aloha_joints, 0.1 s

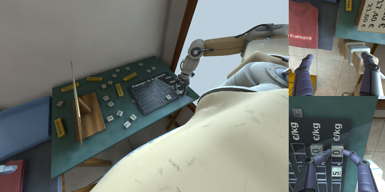R joints 97 85 -119 110 -69 -7 -55, 246 -509 895, -1 0 -100, -98 21 1, 25, tips 0 -20 145, 0 22 146. L joints -35 136 57 133 -71 33 -97, 286 291 1126, 0 0 -100, 0 -100 0, 126, tips 0 75 146, 0 -74 147. Torso joints 570. Base. Head -40 54. Camera 72 -49 1431, 45 -38 -81, -64 -77 0
[-0.603, 2.368, 1.004, 2.316, -1.241, 0.580, -1.694, 1.00, 0.000, 0.075, 0.146, 0.000, -0.074, 0.147, 1.697, 1.492, -2.075, 1.912, -1.207, -0.117, -0.965, 0.20, 0.000, -0.020, 0.145, 0.000, 0.022, 0.146, 0.570, 0.000, 0.000, 0.000, -0.700, 0.936]

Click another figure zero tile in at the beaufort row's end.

[-0.603, 2.368, 1.004, 2.316, -1.241, 0.580, -1.694, 1.00, 0.000, 0.075, 0.146, 0.000, -0.074, 0.147, 1.674, 1.483, -2.085, 1.898, -1.173, -0.123, -0.973, 0.08, 0.000, 0.012, 0.129, 0.000, -0.024, 0.117, 0.570, 0.000, 0.000, 0.000, -0.699, 0.936]
